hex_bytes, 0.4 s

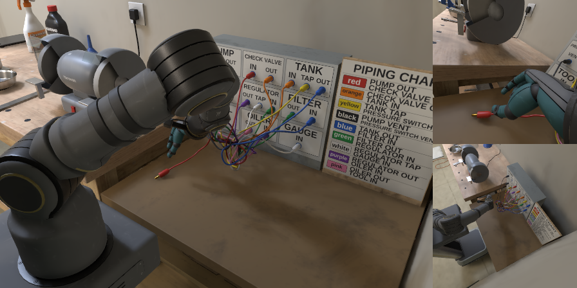R -125 471 769, -48 88 0, -13 -7 99, 17, tips 13 19 104, 13 60 105, 5 36 62. Base. Camera 550, 0 51 86, 100 1 0

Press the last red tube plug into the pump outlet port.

8017E781683F80677DCBE800800800800800800800800800800800800
